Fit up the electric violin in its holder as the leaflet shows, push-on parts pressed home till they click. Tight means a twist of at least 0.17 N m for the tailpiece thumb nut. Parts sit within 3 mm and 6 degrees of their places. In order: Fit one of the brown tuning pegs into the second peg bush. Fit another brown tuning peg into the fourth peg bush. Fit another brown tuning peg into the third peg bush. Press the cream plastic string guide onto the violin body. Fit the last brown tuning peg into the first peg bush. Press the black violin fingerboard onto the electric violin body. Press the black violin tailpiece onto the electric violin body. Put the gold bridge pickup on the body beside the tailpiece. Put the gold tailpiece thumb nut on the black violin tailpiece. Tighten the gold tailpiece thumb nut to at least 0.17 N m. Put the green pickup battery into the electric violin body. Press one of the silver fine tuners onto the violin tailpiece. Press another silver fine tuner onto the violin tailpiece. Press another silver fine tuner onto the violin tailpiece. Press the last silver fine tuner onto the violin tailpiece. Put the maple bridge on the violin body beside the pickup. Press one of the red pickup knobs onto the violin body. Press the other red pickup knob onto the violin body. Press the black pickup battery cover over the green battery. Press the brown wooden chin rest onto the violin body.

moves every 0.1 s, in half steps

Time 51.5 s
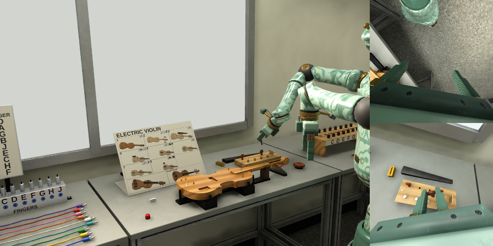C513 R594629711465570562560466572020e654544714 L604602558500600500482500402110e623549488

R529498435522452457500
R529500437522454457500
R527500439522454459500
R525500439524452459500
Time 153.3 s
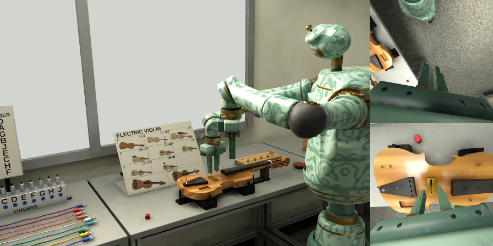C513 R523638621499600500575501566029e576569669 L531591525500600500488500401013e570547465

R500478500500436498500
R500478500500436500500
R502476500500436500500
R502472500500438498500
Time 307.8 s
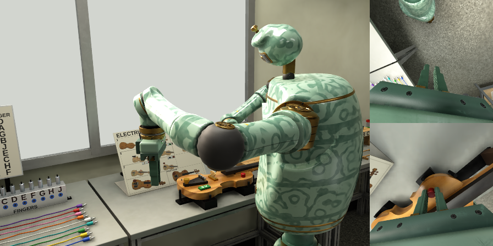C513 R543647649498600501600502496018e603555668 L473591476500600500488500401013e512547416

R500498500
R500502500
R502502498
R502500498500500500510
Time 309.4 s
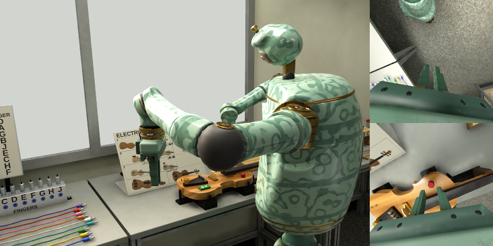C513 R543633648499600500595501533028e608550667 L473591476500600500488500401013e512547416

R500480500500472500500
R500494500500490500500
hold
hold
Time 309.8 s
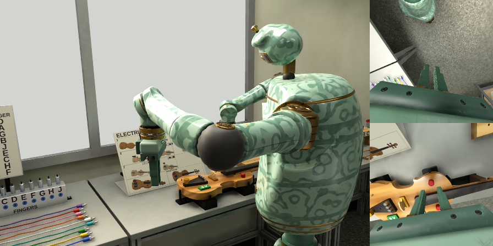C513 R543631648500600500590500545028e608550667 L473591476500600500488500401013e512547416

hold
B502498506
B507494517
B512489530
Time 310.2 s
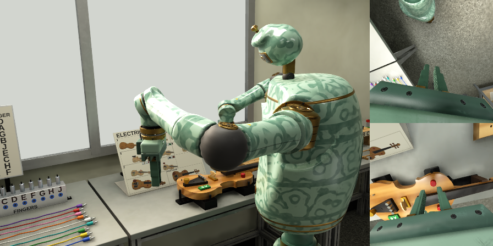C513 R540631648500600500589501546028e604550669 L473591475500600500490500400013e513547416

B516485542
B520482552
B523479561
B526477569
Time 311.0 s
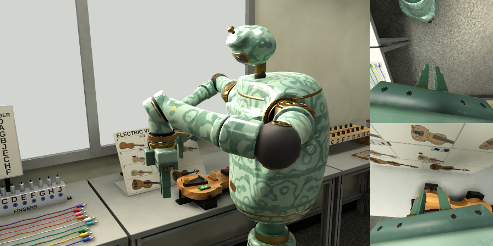C513 R479631642500600499565500576028e532550684 L481591456500600500527500404013e541547415

B529475575
B527477568
B524479561
R502498500 B520481552
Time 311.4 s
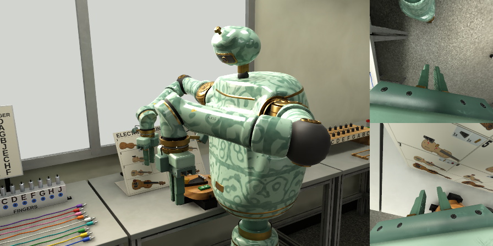C513 R449631628500600500549500587028e492550680 L489591446500600500547500411013e555547419

B516485542
B512489530
B507494517
hold
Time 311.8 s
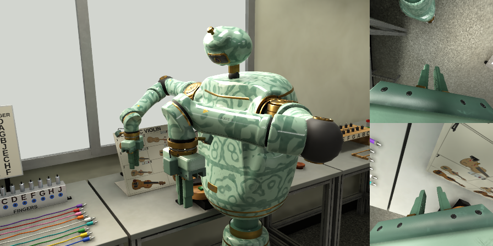C513 R436631620500600500540500592028e473550676 L493591443500600500555500416013e562547422

hold
hold
hold
hold
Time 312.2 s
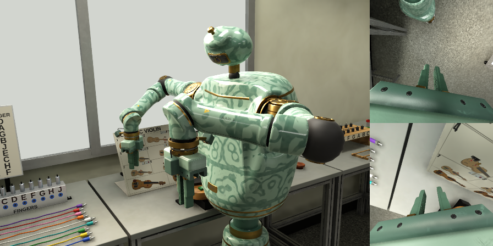C513 R436631619500600500540500592028e473550676 L493591443500600500555500416013e562547422

hold
hold
R500470500500494500540
R500440500500486500540
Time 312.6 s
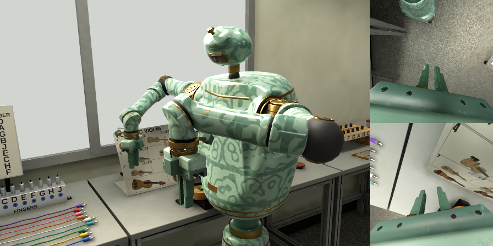C513 R436629619500600500538500592034e474549676 L493591443500600500555500416013e562547422

R500410500500468500540
R500392500500450500515
R498386500500438500500
R498388500500432498500
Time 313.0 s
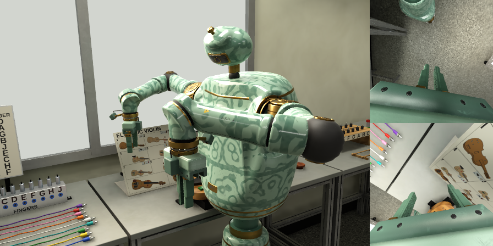C513 R436607620499600500506500600080e479544678 L493591443500600500555500416013e562547422

R500394502500430498500
R497400508500430498500e500494500
R493410523498432498500
R488424543498430500500
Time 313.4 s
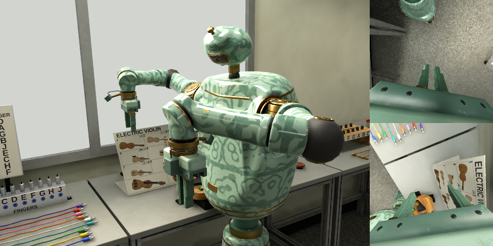C513 R435588621500600500462500593080e480542678 L493591443500600500555500416013e562547422

R483448566500430500500
R479472580500430500500
R476488588500432500500e542470504
R475496589500432500500e534474501
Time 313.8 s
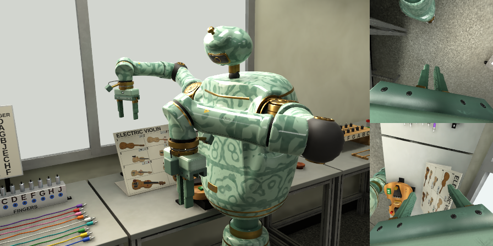C513 R431579638500600499418501557080e489534679 L493591443500600500555500416013e562547422

R475500591502430500500e528476500
R477502594502430500500e521476497
R476508598500430500500e513482496
R474514601500432500500e505488497
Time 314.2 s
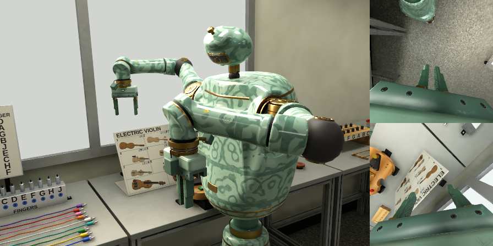C513 R426579657500600499400500508080e494530679 L493591443500600500555500416013e562547422

R472526603502432500500e494496497
R472536603502436500500e484504498
R471540593502448500500e476512499
R471536581502460500500e468518500
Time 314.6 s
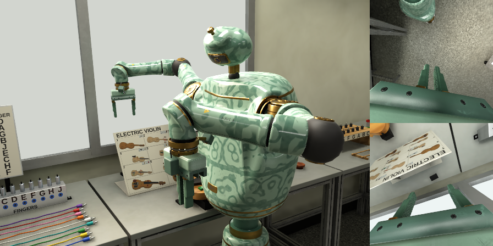C513 R419586679500600499407500464080e491530678 L493591443500600500555500416013e562547422

R474526559502478500500
R480518540
R489510523
R494506511
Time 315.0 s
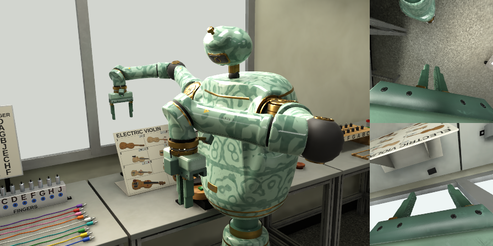C513 R415590688500600500411500455080e486533678 L493591443500600500555500416013e562547422

R497502506
hold
hold
hold
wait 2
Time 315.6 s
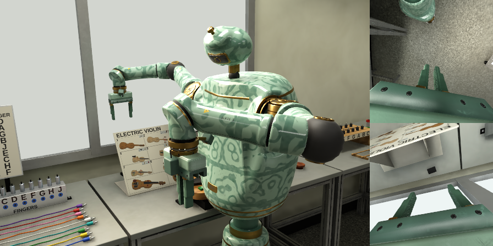C513 R414591689500600500411500455080e486533678 L493591443500600500555500416013e562547422

hold
R500500498
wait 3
R500522500
R500550500498498502500
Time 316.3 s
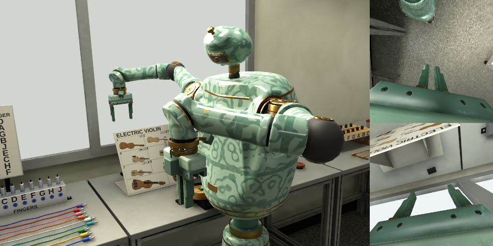C513 R414594689500600500411500455080e486534678 L493591443500600500555500416013e562547422

R500574500498496502500
R502588500500494500500
R502598500500492500500
R502602500500490500500
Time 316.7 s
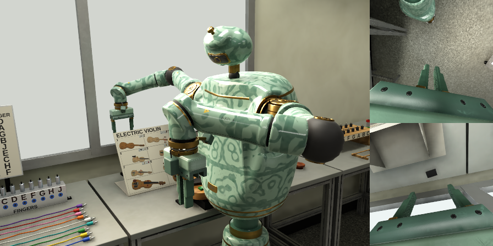C513 R414614689500600499413500450080e484539679 L493591443500600500555500416013e562547422

R502602500500490500500
R502602500502492500500
R502600500502492502500
R502596500500490502500
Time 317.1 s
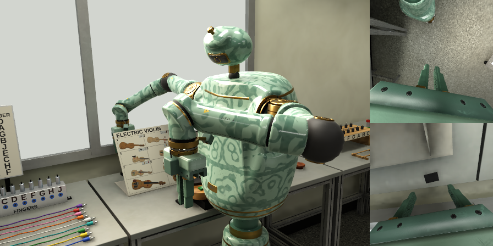C513 R414636689500600500417500445080e478546678 L493591443500600500555500416013e562547422

R500584500
R500572500500496500500
R502558500
R502546500
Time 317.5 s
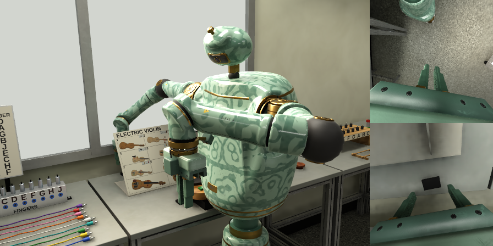C513 R414651688500600499418500442080e472553675 L493591443500600500555500416013e562547422

R500536500
R502528500
R502516500
R500506500
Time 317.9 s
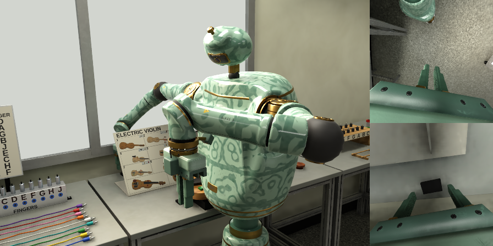C513 R414656688500600499418500442080e469556673 L493591443500600500555500416013e562547422

R500502500
hold
hold
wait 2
R500520502500502500500
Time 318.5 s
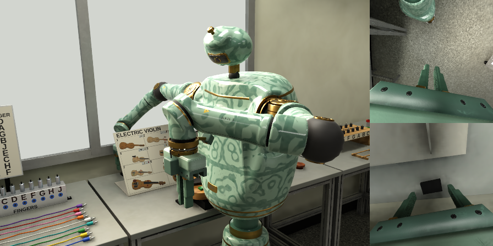C513 R414657688500600499418500442080e469557673 L493591443500600500555500416013e562547422

R500540502500504502500
R500544502
R500532502
R500518500
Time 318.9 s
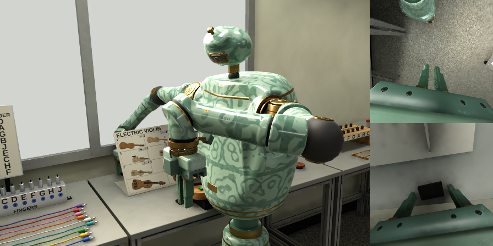C513 R414664689499600499417499444080e465562671 L493591443500600500555500416013e562547422

hold
hold
R500498500502500500460
R500498500500500500460
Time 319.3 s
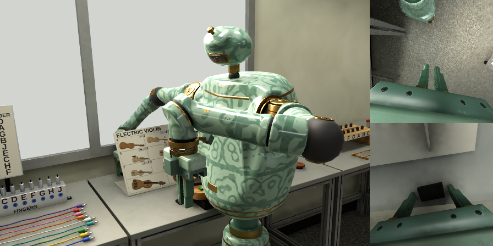C513 R414666689499600500417499444074e465562671 L493591443500600500555500416013e562547422

R500498500500500500460
R502500500500500500490
R500500500500500500490
R500500500500500500490
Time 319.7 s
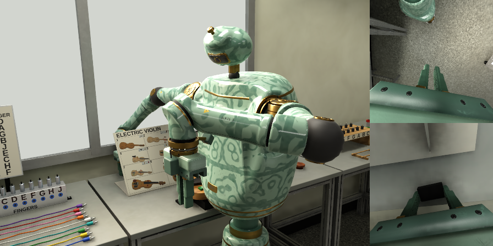C513 R414665689499600500417499444057e465562671 L493591443500600500555500416013e562547422

hold
hold
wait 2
R502488500
R502474500
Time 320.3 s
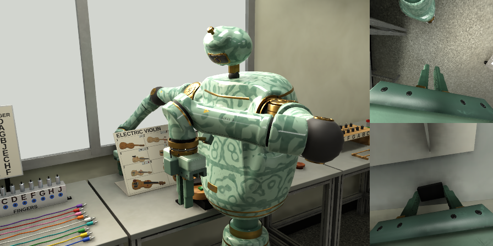C513 R414664689499600500417499444057e465562671 L493591443500600500555500416013e562547422

R500464500
R500458498
R500442500
R498428500e531468521
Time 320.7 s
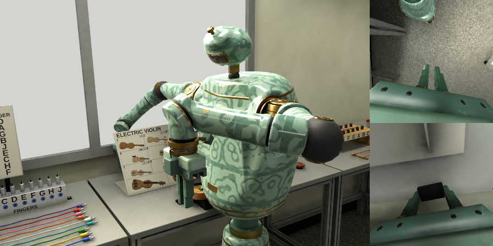C513 R414653689499600500417499444057e469556674 L493591443500600500555500416013e562547422

R500426500e536472519
R500426498498504498500
R500416500500506498500
R500404500500508500500
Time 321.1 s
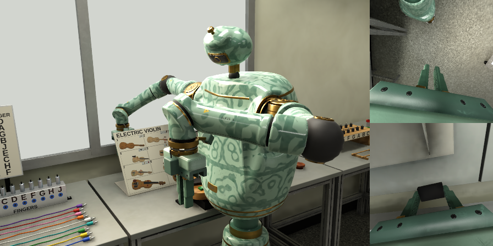C513 R414638689499600500416499446057e477549677 L493591443500600500555500416013e562547422

R500396500500510500500
R500394500498510500500
R498394500498510498500
R498394500500510498500
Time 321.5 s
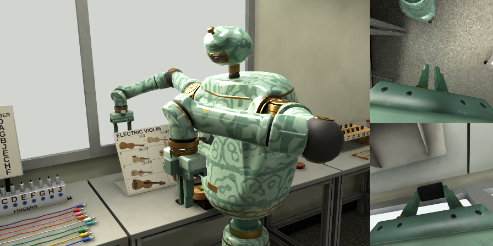C513 R414613689499600500412499453057e483542679 L493591443500600500555500416013e562547422

R498396500500508500500e514476500
R500402498498506500500
R500416500
R500436500
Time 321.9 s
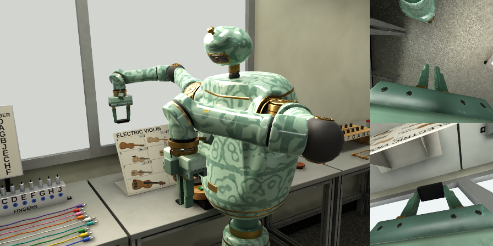C513 R414593689499600499410499456057e486536678 L493591443500600500555500416013e562547422

R498466500
R500488500
hold
hold
R511494475
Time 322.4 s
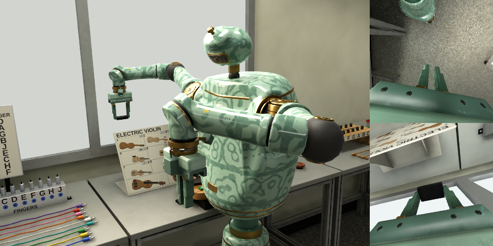C513 R414590689500600499410499456057e485534678 L493591443500600500555500416013e562547422

R524488447
R528488417e529492506
R522492396e520500505
R516496381e504506503
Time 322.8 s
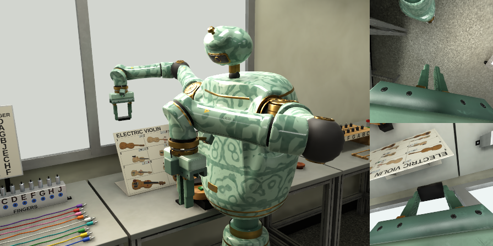C513 R419588673499600500410499456057e491533679 L493591443500600500555500416013e562547422

R511500374
R510502372
R510502372500500500500
R510502372e447532491
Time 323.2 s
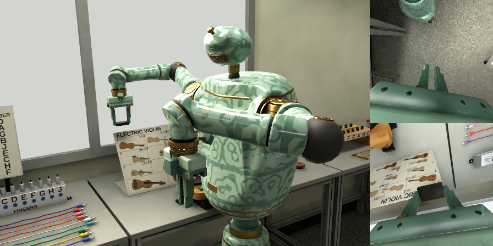C513 R421589646499600501410500456057e486535678 L493591443500600500555500416013e562547422

R509510376e435546487
R507534388
R507558406
R506576444
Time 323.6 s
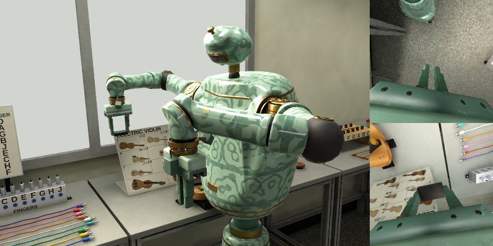C513 R423595623500600501410500456057e472545675 L493591443500600500555500416013e562547422

R503582478
R503570496498500500500
R504552501
R502528502
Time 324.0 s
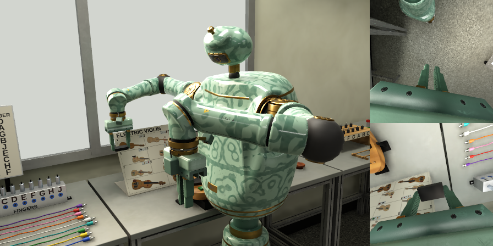C513 R423610620500600500410500456057e470548674 L493591443500600500555500416013e562547422

hold
hold
hold
R500500500 B500500498
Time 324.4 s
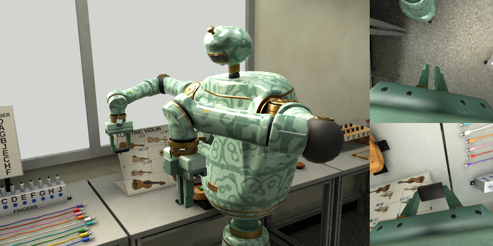C513 R423612620500600500410500456057e470548674 L493591443500600500555500416013e562547422

B498502492
B494504484
B491507475
B489509466
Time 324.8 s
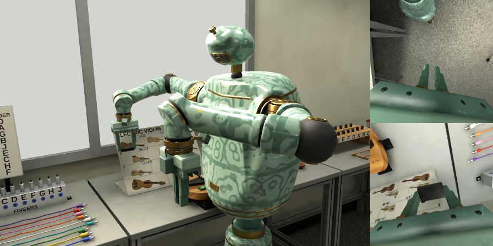C513 R430612627500600500408500461057e478548677 L490591446500600500550500413013e558547421

B487511457
B484513450
B482516443
B480518436
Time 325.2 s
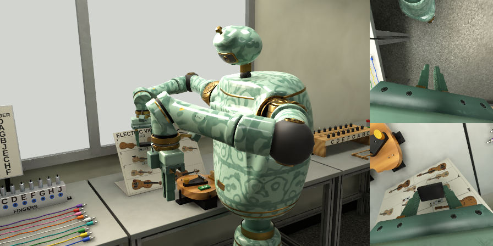C513 R451612642500600500403500476057e504548684 L482591454500600500536500407013e546547419

B478519430
B477520426
B476521423
B475522420
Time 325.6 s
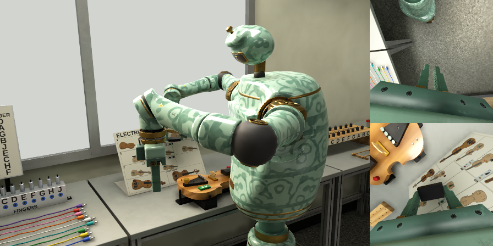C513 R485612659500600500400500498057e545548687 L473591468500600500514500401013e528547420

B474523418
B474524416
B475523417
B475523418
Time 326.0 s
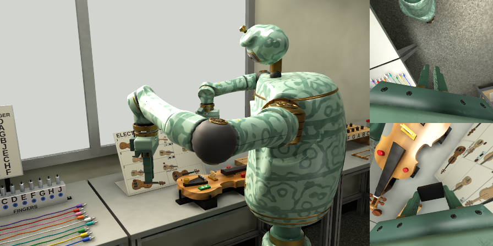C513 R526612667500600500403500523057e591548680 L467591486500600500489500401013e509547425

B475522420
B476521423
B477520427
B478519432
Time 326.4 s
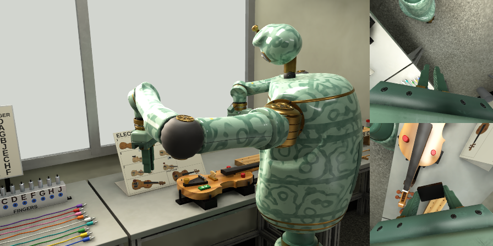C513 R564612666500600500410500544057e631548664 L466591502500600500467500406013e493547434

B480517438
B483515445
B485513452
B487511459
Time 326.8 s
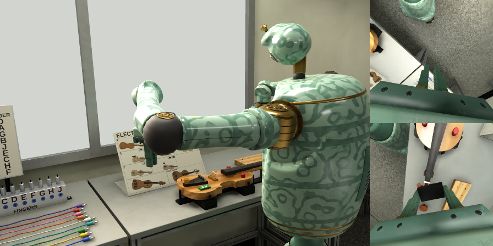C513 R589612660500600500418500558057e657548646 L467591514500600500453500412013e482547443

B489508467
B492506476
B495504485
hold
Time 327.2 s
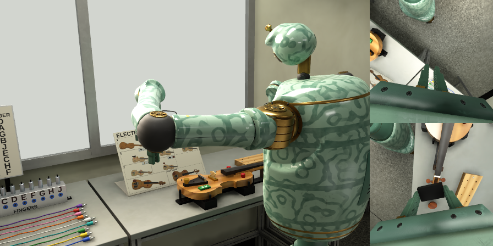C513 R600612657500600500422500563057e668548637 L468591519500600500447500415013e478547447

hold
hold
hold
hold
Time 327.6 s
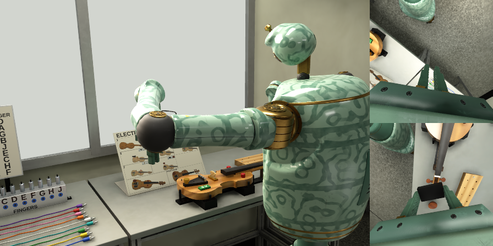C513 R599612657500600500422500563057e668548636 L468591519500600500447500415013e478547448

R498500498
R489504494
R471510488500502500500
R453514477500504500500
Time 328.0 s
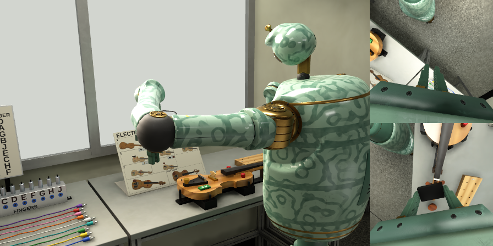C513 R595613655500600500423500564057e666550638 L468591519500600500447500415013e478547447

R432516466500506500500
R413512458e428558538
R396506447e403546541
R385496440e390530539
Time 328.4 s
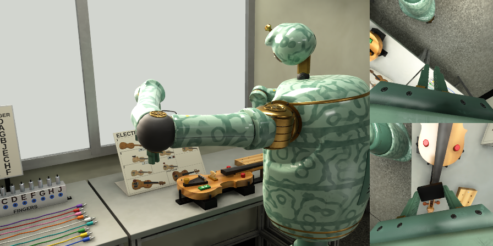C513 R576615645500600500424500566057e651561646 L468591519500600500447500415013e478547448

R385488429e376514533
R391476428500498502500e378498523
R403468430500496502500e387484515
R418468436500496502500e402476507
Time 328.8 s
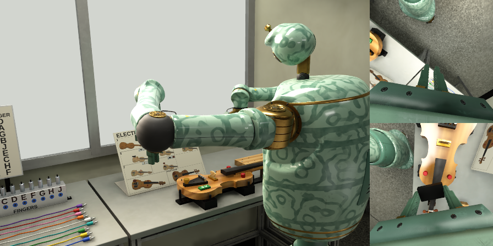C513 R553610630500600500423500564057e625562651 L468591519500600500447500415013e478547448

R437470447500496502500e419478499
R459476464e448484497
R481486479
R493494493
